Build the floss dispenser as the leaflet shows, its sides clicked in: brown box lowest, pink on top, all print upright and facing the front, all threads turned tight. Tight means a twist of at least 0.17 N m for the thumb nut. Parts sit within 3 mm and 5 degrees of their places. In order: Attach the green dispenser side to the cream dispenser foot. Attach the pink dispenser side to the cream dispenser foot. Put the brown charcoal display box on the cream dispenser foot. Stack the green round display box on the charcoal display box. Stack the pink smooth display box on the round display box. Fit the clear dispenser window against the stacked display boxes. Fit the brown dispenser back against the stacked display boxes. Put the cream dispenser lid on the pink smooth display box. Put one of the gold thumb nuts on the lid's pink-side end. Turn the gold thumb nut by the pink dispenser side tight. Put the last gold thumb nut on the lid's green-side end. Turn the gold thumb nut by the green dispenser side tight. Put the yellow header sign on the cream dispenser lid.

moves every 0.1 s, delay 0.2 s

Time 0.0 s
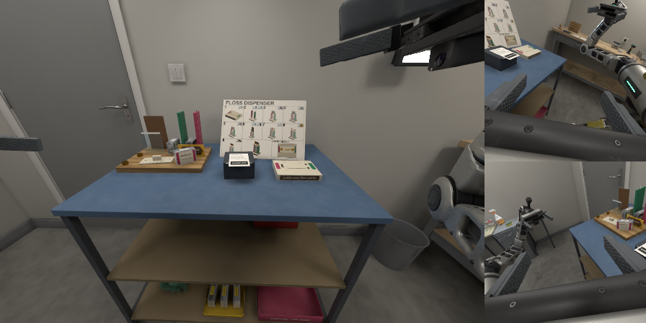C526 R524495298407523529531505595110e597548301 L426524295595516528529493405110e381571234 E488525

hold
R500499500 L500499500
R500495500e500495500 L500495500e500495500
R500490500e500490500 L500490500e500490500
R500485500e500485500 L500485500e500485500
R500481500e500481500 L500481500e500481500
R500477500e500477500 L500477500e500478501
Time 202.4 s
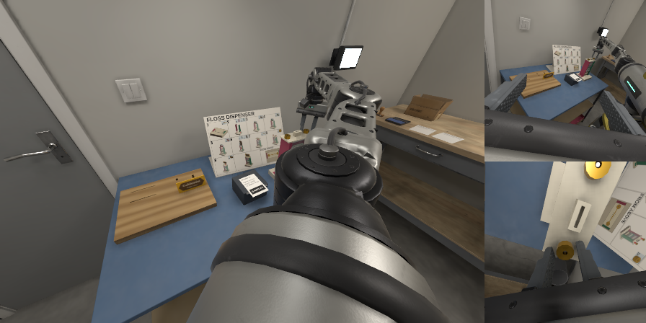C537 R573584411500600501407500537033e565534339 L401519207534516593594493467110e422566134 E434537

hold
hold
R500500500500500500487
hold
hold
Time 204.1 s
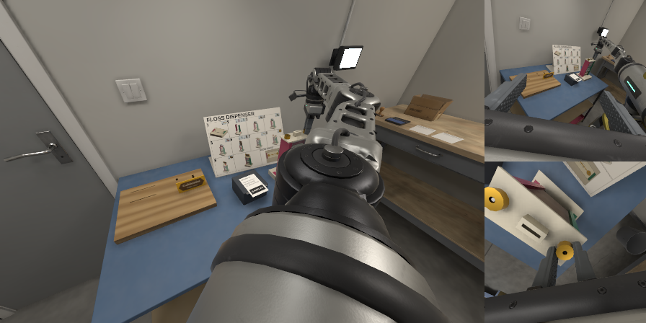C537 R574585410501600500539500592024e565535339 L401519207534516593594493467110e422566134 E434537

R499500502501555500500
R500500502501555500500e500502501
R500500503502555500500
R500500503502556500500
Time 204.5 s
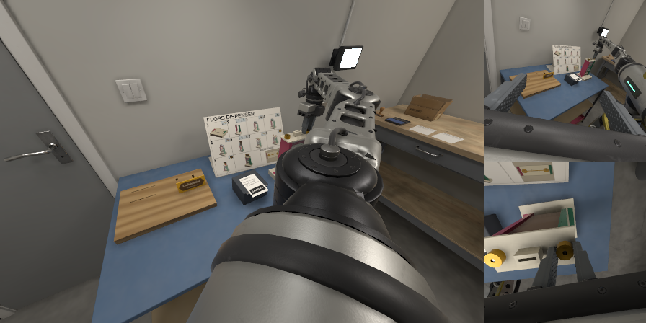C537 R574585410500600499594500534024e564535339 L401519207534516593594493467110e423566134 E434537

R501500502501556500500
R501500502501556500500
R501500502501556500500e501502500
R501500502501555500500
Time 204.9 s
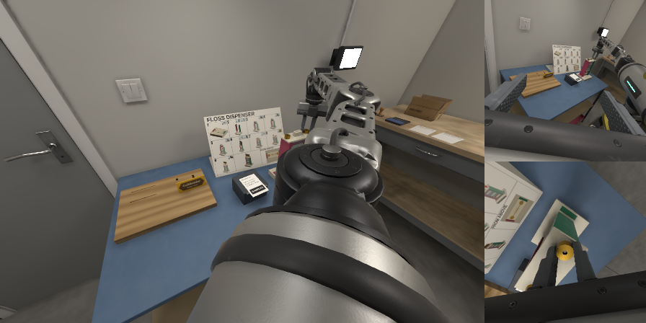C537 R573585410500600500588500453024e565535339 L401519207534516593594493467110e423566134 E434537

R501500502501555500500
R501500502501556500500
R502500502501556499500e499503502
R502499502501556499500
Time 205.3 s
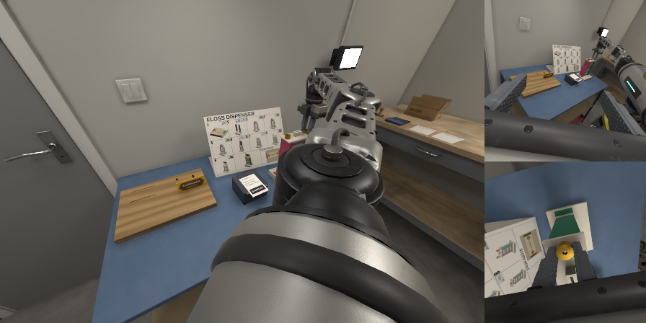C537 R573585410500600500534500406024e565535339 L401519207534516593594493467110e423566134 E434537

R502499502501556500500
R502499501501556500500
R502499501501556500500
R501499501501555500500e500502500 Le501500500
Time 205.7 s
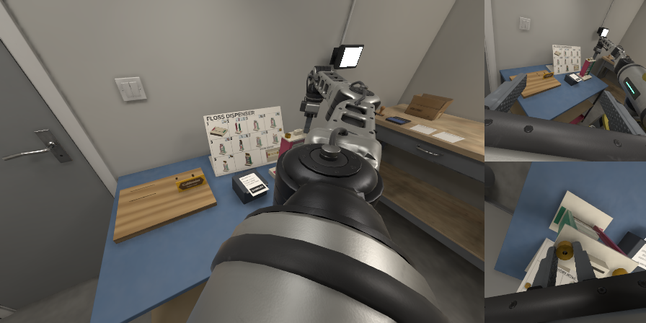C537 R573583410500600500453500412024e565535339 L401518207534516593594493467110e422565134 E434537

R501499500501555500500
R501499500500543500510
R501499500500521500509
R500500500500506500500
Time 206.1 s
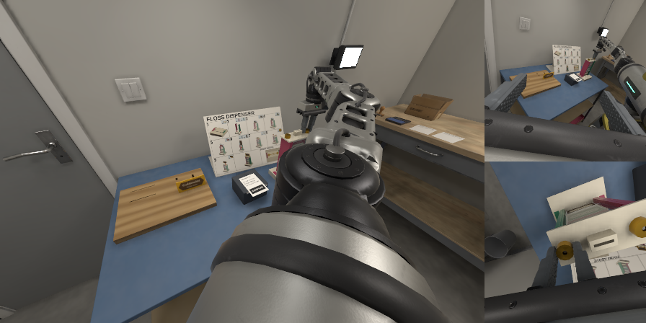C537 R573584410500600500404500472027e565536339 L401518207534516593594493467110e422565134 E434537

hold
R500500500500487500500
R500500500500465500500
R500500500500450500500
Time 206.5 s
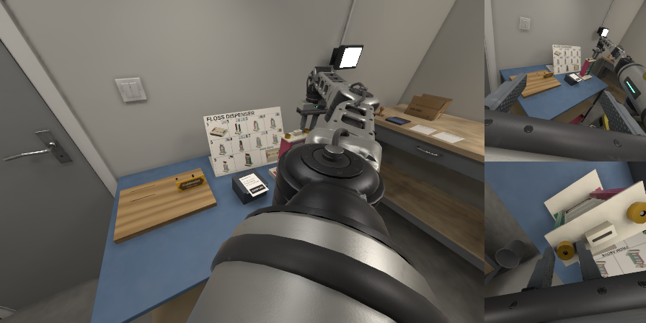C537 R574584411500600500402500481033e564535339 L401518207534516593594493467110e422565134 E434537

R500500500500445500500e501501500
R500500500500444499500
R500500500500444500500
R500500500500445500500
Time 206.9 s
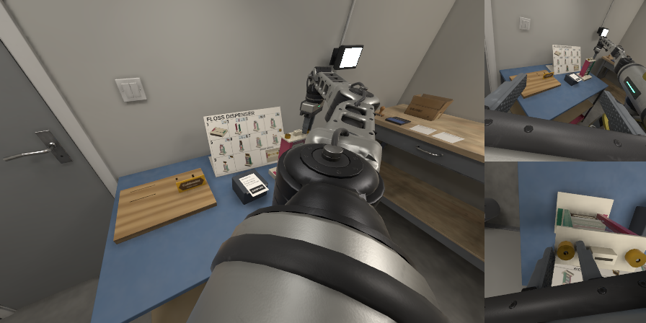C537 R573584411500600500449500414033e565535339 L401518207534516593594493467110e422565134 E434537

R500500500500445500500
R500500500500444499500e500502500 Le501500500
R500500500500444500500
R499500500500445500500
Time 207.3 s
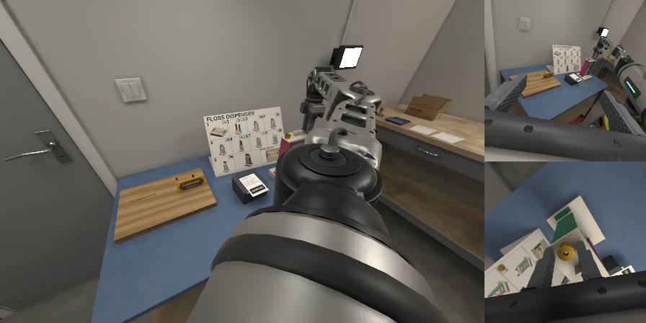C537 R574584411500600500529500404033e565535339 L401519207534516593594493467110e422566134 E434537

R501500500500445499500
R500499500500444500500
R500500501500444500500e499502502
R500500501500445500500
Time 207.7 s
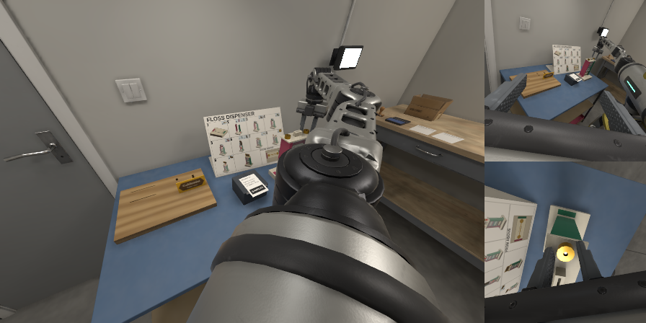C537 R574584410500600500585500448033e565535339 L401519207534516593594493467110e422566134 E434537

R500500500499445499500
R500500499500444499500
R500500500500444500500
R501500500500445500500 L500500500
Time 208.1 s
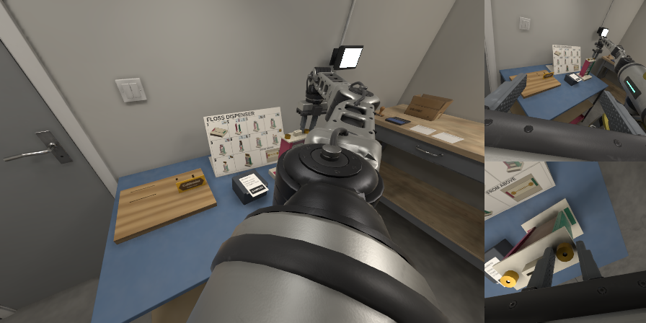C537 R573584411501600500596499528033e564535339 L401519207534516593594493467110e422566134 E434537

R499500501500445500500e500502501
R500500500499444500500
R500500500499444500500
R500500500500445499500
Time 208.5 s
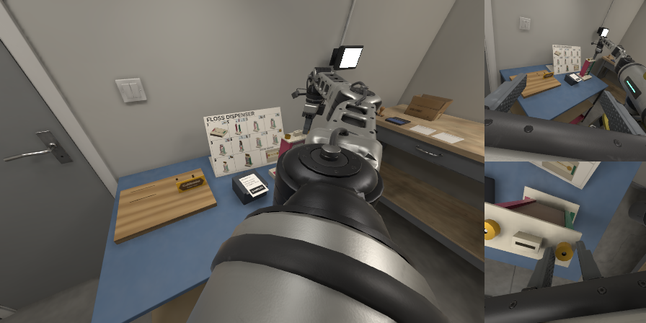C537 R573584411500600500534500594033e564535339 L401519207534516593594493467110e422566134 E434537

R500500500500445500500
R500500500500444500500e501502500
R500500500500444500500
R500500500500445500500
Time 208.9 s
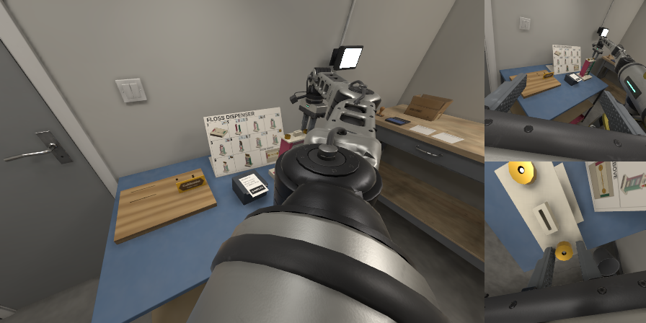C537 R573584411500600501453500588033e565535339 L401519207534516593594493467110e422566134 E434537

R500500500499445500500
R500500500500457499500
R500500500500479500500
R501500499500494500500
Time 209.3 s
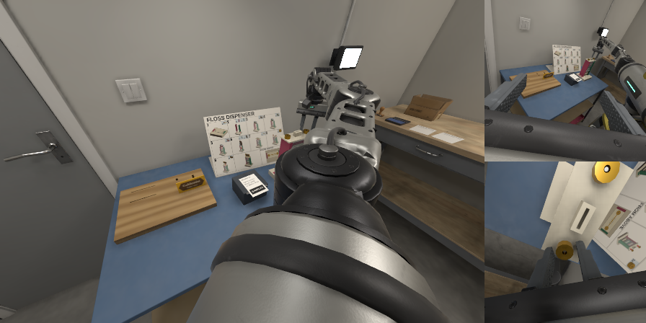C537 R573584411500600500407500537033e564534339 L401519207534516593594493467110e422566134 E434537

hold
R500500500
R499500500500501500487
hold
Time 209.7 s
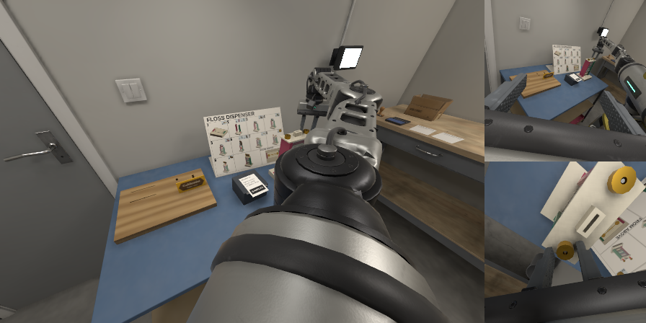C537 R574584411500600501404500526033e565534339 L401519207534516593594493467110e422566134 E434537

R500500500
hold
R500500500500512500500
R500500500500534500495e499503502
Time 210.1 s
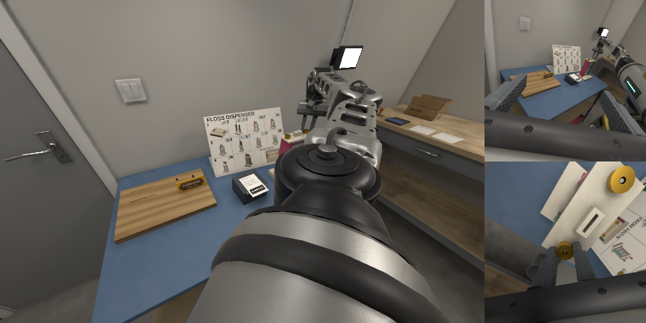C537 R574584411500600501404500527024e565534339 L401519207534516593594493467110e422566134 E434537

R500500500500550500500
R500500501500555501500
R500500501501556501500
R499500501501556500500
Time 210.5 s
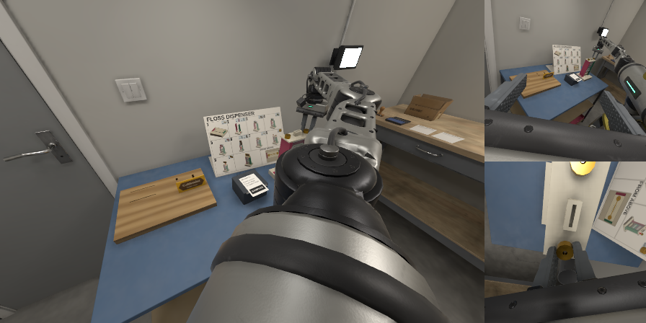C537 R574584410500600500439500580024e564534339 L401519207534516593594493467110e422565134 E434537

R499500501501556500500e501503501
R499500501501555500500
R499500501501555500500
R499500502501556500500
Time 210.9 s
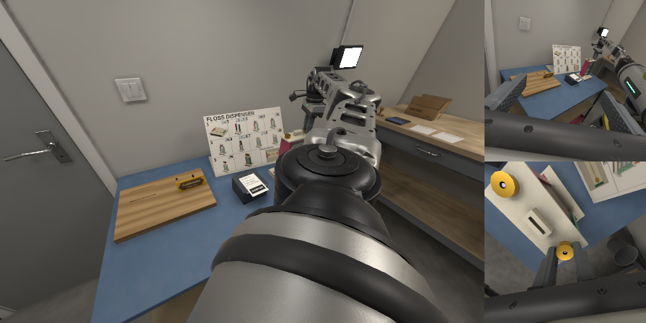C537 R574584410500600500508500600024e565534339 L401518207534516593594493467110e422565134 E434537

R499500502501556500500
R499500502501556500500
R500500502501555500500e501503500
R500500502501555500500
